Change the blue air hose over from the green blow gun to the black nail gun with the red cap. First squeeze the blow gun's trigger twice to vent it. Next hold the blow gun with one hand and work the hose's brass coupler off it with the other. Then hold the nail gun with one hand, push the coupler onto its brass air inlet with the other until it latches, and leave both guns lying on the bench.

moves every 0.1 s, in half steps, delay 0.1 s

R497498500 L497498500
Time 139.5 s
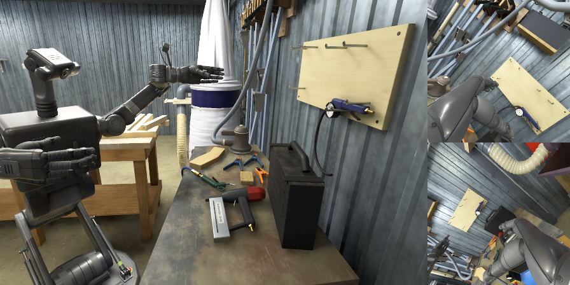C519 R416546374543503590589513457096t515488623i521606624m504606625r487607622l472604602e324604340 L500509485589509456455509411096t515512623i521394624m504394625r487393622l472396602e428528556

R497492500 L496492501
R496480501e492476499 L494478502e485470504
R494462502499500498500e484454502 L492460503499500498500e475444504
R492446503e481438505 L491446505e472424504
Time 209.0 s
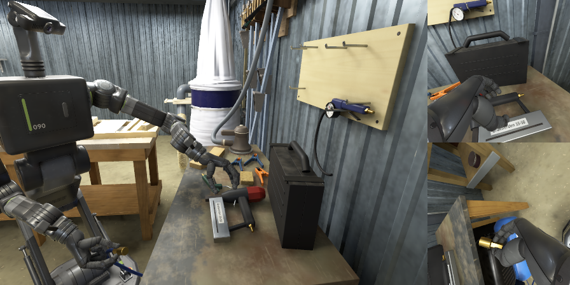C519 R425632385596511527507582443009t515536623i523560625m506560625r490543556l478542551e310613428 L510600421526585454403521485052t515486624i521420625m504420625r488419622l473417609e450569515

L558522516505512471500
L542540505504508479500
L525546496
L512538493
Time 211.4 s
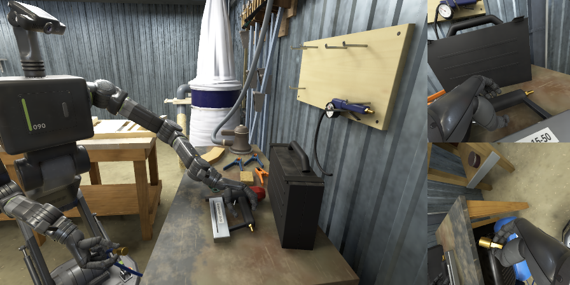C519 R425633385596511527507582443009t515536623i523560625m506560625r490543556l478542551e310613428 L526622420536582455407537493052t515486624i521420625m504420625r488419622l473417609e447576507

Rt508549465i495469483
hold
Lt500497500i500503500m500503500r500503500l500502500
Lt500495500i500505500m500505500r500505500l500504500
Lm500505500r500505500
Lt500496500i500504500m500505500r500505500l500504500
Lt500497500i500499500m500505500r500505500l500504500
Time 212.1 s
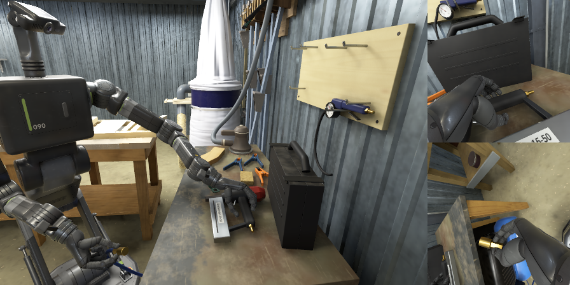C519 R425633385596511527507582443009t515536623i523560625m506560625r490543556l478542551e310613428 L526622420536582455407537493043t515482624i521424625m504425625r488424622l472421609e447576507

Lt500497500i500499500m500505500r500505500l500504500
Lt500497500m500501500r500505500l500504500
Lt500497500m500500499r500505500l500504500
Lt500497500r500501500l500504500
L497498500t500497500l500505500
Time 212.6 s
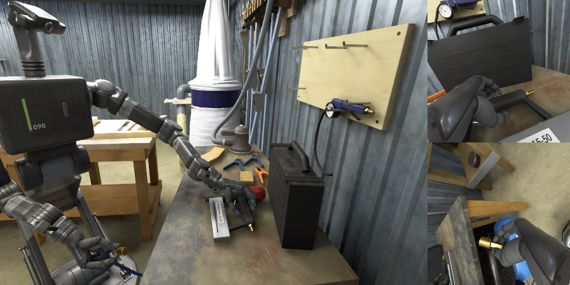C519 R425633385596511527507582443009t515536623i523560625m506560625r490543556l478542551e310613428 L526622420536582455407537493038t515478624i521423625m504427625r488429622l472427609e447576507

Lt500497500m500500501l500505500
Lt500497500m500499500l500500499
Lt500497500l500499500
Lt500497500
Lt500497500
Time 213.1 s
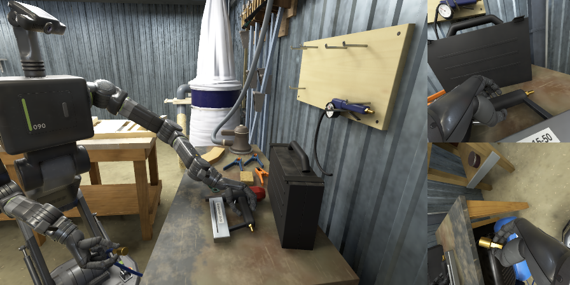C519 R425633385596511527507582443009t515536623i523560625m506560625r490543556l478542551e310613428 L526622420536582455407537494034t515473624i521423625m504426625r488429622l472428609e447576507

Lt500497500
Lt501490497i500506499m500503499r500502499
Lt504467486i499519496m500510497r500504499
Lt507450469i499530491m500516495r500508498l501502500
Lt508448464i499533489m501517494r501510497l501503499
Lt508448464i500534488m501518494l500505499
Lt508449465
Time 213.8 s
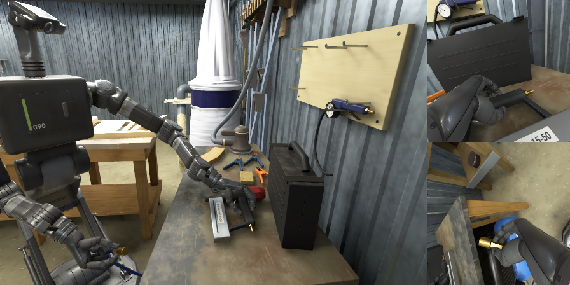C519 R425633385596511527507582443009t515536623i523560625m506560625r490543556l478542551e310613428 L526622420535582455407537494027t516468623i520425625m504427624r488429622l472428609e447576507

R499492498497498500500 Ll500505500
R508470494490488500500e496504455 Ll500503500
R517444489480480500500e493506409
R525430486474474500500e494500378
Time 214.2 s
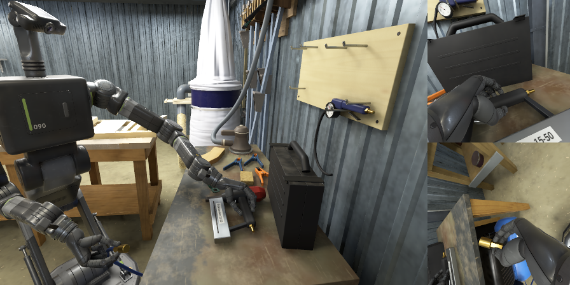C519 R426629384594513531509579440009t515536623i523560625m506560625r490543556l478542551e310614425 L526622421535582455407536494027t519469623i526426625m505428625r488430621l473429609e447576507

R525428486472472499500e501490368
R525430486472470499500e507478365
R524434489472472499500e516472381 L494496499t504448464l501503500
R526438488472472499500t507549466m498468478e526470406 L480494498499510498500
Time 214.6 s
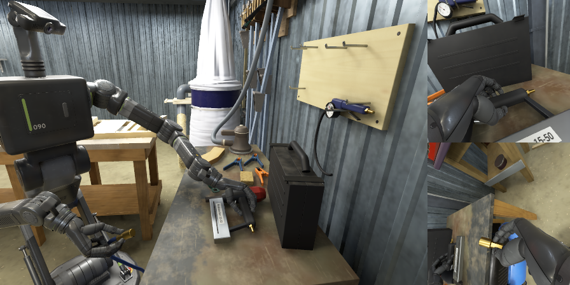C519 R432616382587520545522566428009t515536623i523560625m506560625r490543556l478542551e310612400 L526622420535582455407536494027t519469623i526426625m505428625r488430621l473429609e447576507

R524444489473472501500 L465494497499520498500
R524450489470472501500 L454496496500528497500i494534487l501505499
R524458489470474501500 L448496495502528499500
R526466488468474502500 L445498495502530499500
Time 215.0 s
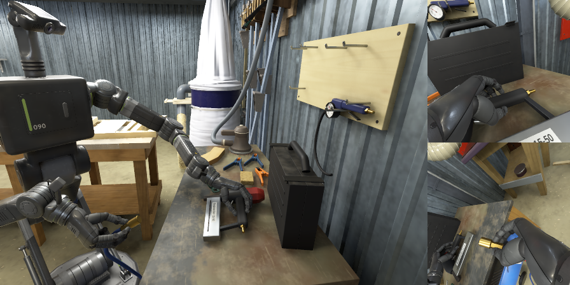C519 R437606381577531556536551422009t515535623i523560625m506560625r490543556l478542551e315606384 L520622419529582450407537506027t519469624i531426625m505428625r488430621l474429609e447575512

R527472489468474502500 L444500493500532500500i488534486l501504500
R527480489468476502500 L449500494499532498500
R527486489468476502500 L448498492500532497500
R525492490470476503500 L448494492499530498500i500533488
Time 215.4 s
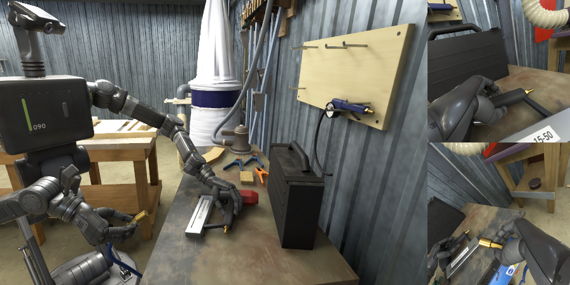C519 R443602379567544560549535420009t515535623i523560625m506560625r490543556l478542551e322599374 L510622418517582445410536526026t517468623i518426625m503428625r488430621l474430609e447572519

R525498490467476503500 L448492492499530498500
R525506490467478503500 L450492491499530498500
R525514490467478503500 L450494491499530498500
R527522492467478503500 L450494491499530498500
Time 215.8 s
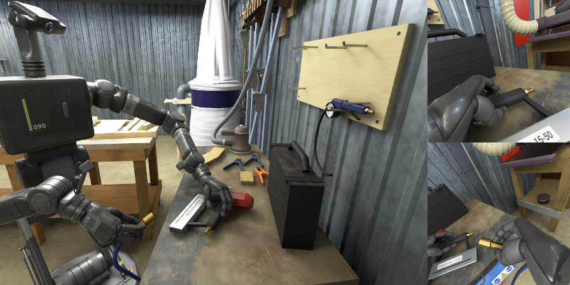C519 R448604377556559559561518423009t515535623i523560625m506560625r490543556l478542551e328593368 L501622416505582443418536544026t517469623i522426625m504428625r488430621l475429609e448568523

R527528492465478504500 L451494490499530498500i498534487l499503500
R528536496466480506500 L457494490500526500500
R531544501468482505500 L467494493500518500500
R534548511474486502500 L479494496499510498500
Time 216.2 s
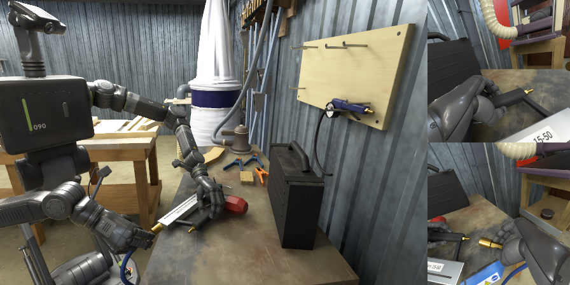C519 R454612375545573551572504431009t515535623i523560625m506560625r490543556l478542551e335588365 L492622415494582443428536559026t517468623i520426625m504428625r488430621l474429609e451563524

R532548518481490502500
R526538523490494500500 Lt505449465i500533488m501518493l499503500
R516526521e521496511
R507512512e512494503
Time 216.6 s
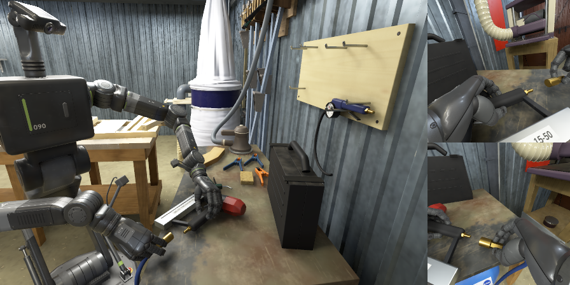C519 R460621379541579546577497436009t515535623i523560625m506560625r490543556l478542551e342587369 L490622414492582443430536562026t517468623i520426625m504428625r488430621l474430609e451562524

Re507494499 L498494501l499501500
hold
hold
hold
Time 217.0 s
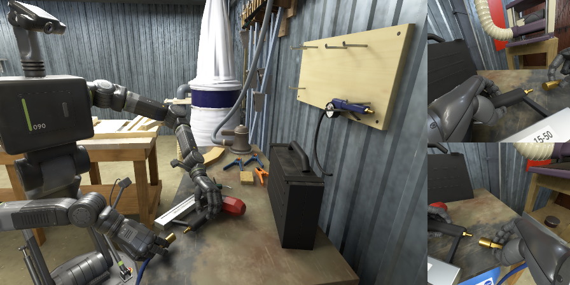C519 R461622380541579545576497436009t515535623i523560625m506560625r490543556l478542551e343586369 L490622414492582443430536562026t517468623i520426625m504428625r488430621l473430610e451562524

R497496500498500501500
hold
Lt504449465r501509498l499499499
Ll500498499
Ll500497499
Ll500499500
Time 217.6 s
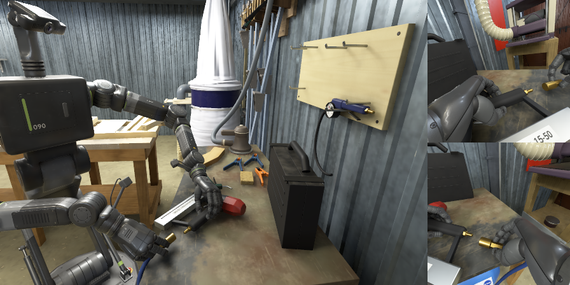C519 R461623380540580545576498436009t515535623i523560625m506560625r490543556l478542551e343586369 L490622414492582443430536561026t516468623i520426625m504428625r488430621l472428609e451562524

Ll499501501
hold
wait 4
R505498504497500500500
R513498507496500501500
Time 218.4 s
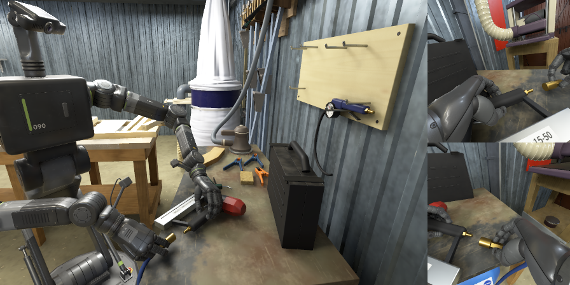C519 R461623380541580545576498436009t515535623i523560625m506560625r490543556l478542551e343586369 L490622414492582443430536561026t516468623i520426625m504428625r488430622l472428610e451562524

R520496512495500504500
R520496512495502504500
R518496514
R515496516e522488506
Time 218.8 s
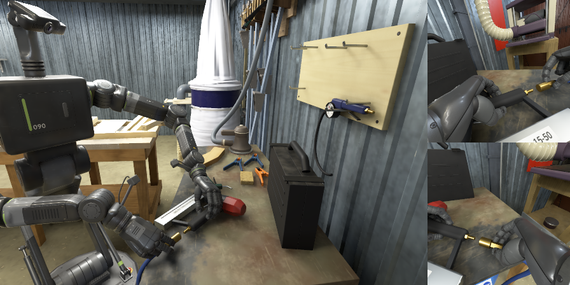C519 R465623382539582542576497435009t515535623i523560625m506560625r490543556l478542551e348585371 L490622414492582443430536561026t516468623i520426625m504428625r488430622l472428610e451562524

R513496513e517486499
R509496511e513486497
R505496509
R503494508
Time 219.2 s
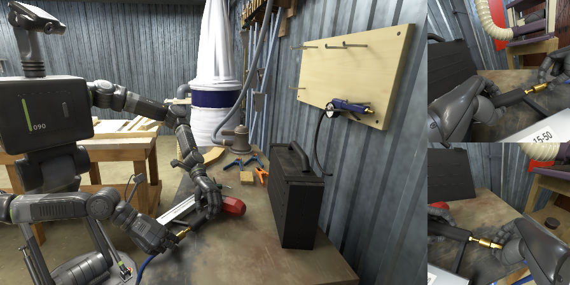C519 R468623384539582542576497435009t515535623i523559625m506559625r490543556l478542551e351583372 L490622414492582443430536561026t516468623i520426625m504428625r488430622l472428610e451562524

R505496509
R504496512
R503496510
hold
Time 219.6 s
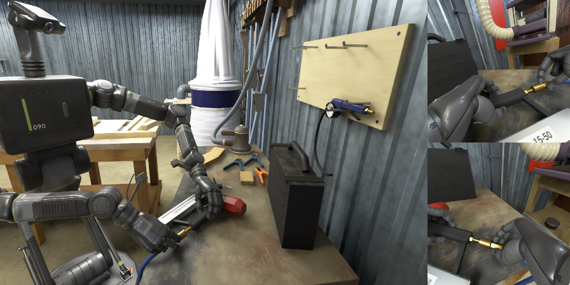C519 R469623385539582542575497434009t515535623i523559625m506559625r490543556l478542551e352582372 L491622415493582443430536561026t516468623i519426625m504428625r488430622l472428610e451562524

hold
R501496507
hold
R504496512
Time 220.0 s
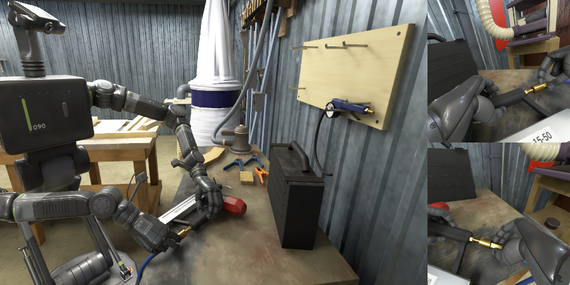C519 R469623385539582542576497434009t515535623i523559625m506559625r490543556l478542551e352582373 L491622415493582443430536561026t516468623i519426625m504428625r488430622l472428610e451562524

R508496517
R510494520
R510494523
R511494524
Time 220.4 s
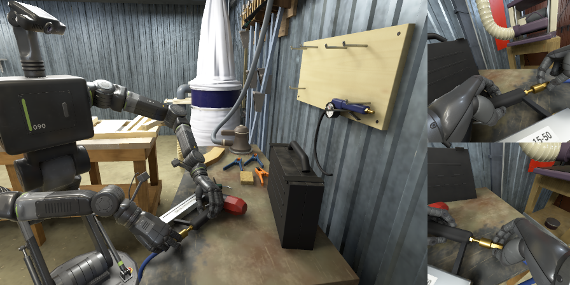C519 R470623386539582541575497434009t514535623i523559625m506559625r490543556l478542551e353582373 L491622416493582443429536561026t515468623i519426625m504428625r488430622l471428610e451562525

R514494527e517490509
R515494529e521486507
R515492532t512552461i496472485m499471482e521486507
R516492533
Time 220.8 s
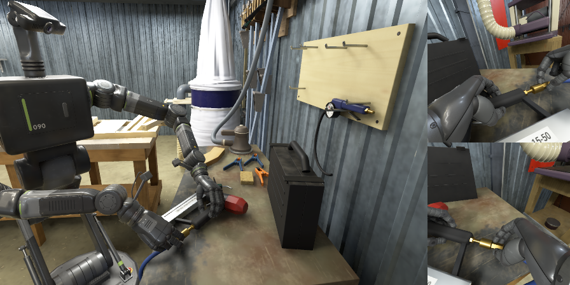C519 R471623387539583541575497434009t512535623i523558624m506560625r490543556l478542551e355581374 L492622416494582444429536560027t514468623i519426625m504428625r488429622l471428610e451561525

R514492535
R513492533
hold
hold
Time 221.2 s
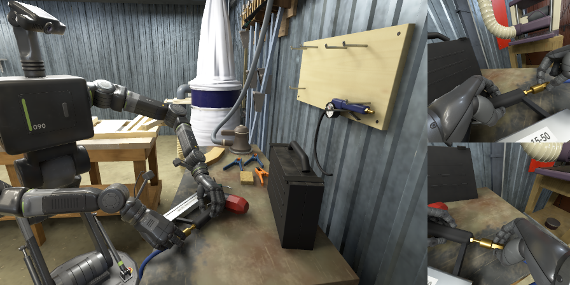C519 R472623388539583540575497434009t512535623i522559624m505560625r490543556l478542551e356580374 L493622417494583444428535560027t514468623i518426625m504428625r488429622l471428610e451561525

hold
R513492533
R515492536 Ll502502499
R517490538 Ll503503499
R516490541 Ll504504499
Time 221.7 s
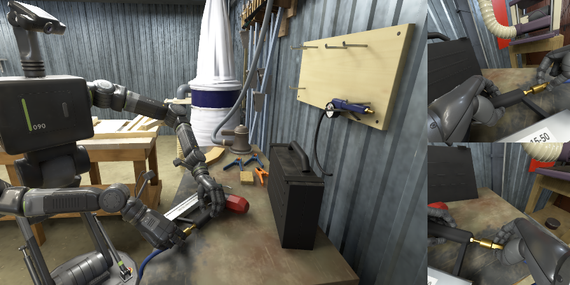C519 R473623388539583540575497434009t512535623i522559624m505560625r490543556l478542551e357579374 L493622417494583444428535560027t513468623i518426625m504427625r488429622l471428609e451561525

Ll503505499
hold
R511492534502494496500 Ll501506500
hold
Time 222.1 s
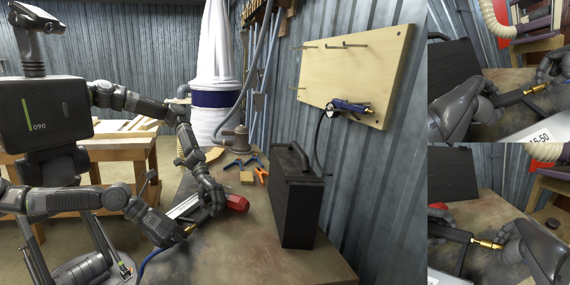C519 R473623389539583540574497433009t511535623i522559624m505560625r490543556l478542551e357579375 L493622418494583444428535560027t512468623i518426625m504427625r488429622l473428609e451560526

hold
R504492525
R497494515
R492494506
